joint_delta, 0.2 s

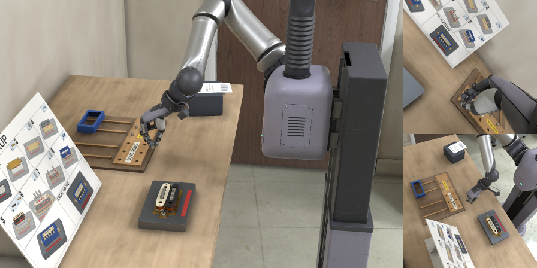R joints 135 30 52 133 71 61 -74, 419 -23 955, 0 0 -100, 100 -2 0, 1, tips 12 32 105, 20 45 106, 5 46 106, -9 35 49. Torso joints 736. Base. Camera 120 1548 1809, 9 -88 -46, -99 -11 1

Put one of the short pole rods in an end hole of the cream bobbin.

R478364581469549538596499t501507498i498496498m500497499r500500500 B500500500
